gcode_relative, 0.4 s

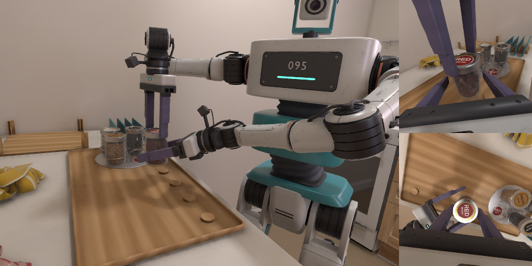R 344 -325 165, 0 0 -100, -23 -97 0, 71. L 352 -336 96, 32 -88 -34, -94 -34 0, 104. Base. Camera 854 227 348, -77 -59 -24, -62 79 6

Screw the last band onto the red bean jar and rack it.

T1 G91 G1 X0.0 Y0.1 Z0.0 A-0.3 B0.0 C9.9 S54.9
T2 G91 G1 X0.0 Y-0.4 Z-0.1 A0.0 B0.0 C0.0 S68.4
